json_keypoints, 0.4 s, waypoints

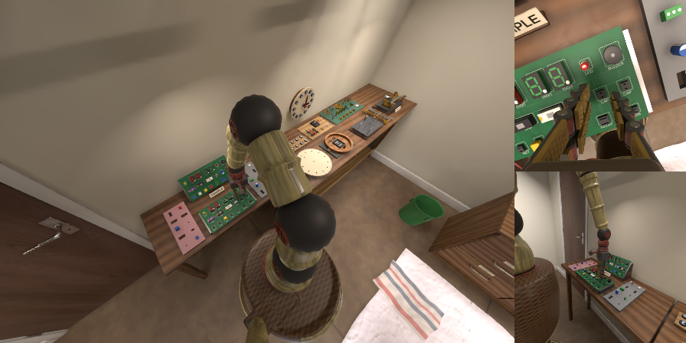R 463 -87 81, 0 0 -100, -34 -94 0, 28. Base. Camera 33 145 959, 45 -38 -81, -64 -77 0
{"arm": {"points": [462.3, -87.5, 201.3, 471.1, -64.7, 81.4, 454.6, -109.9, 81.2]}, "base": [0.0, 0.0, 0.000]}

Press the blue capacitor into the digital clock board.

{"arm": {"points": [469.7, -159.7, 202.2, 491.1, -147.6, 82.1, 447.7, -172.1, 82.2]}, "base": [0.0, -0.1, 0.000]}
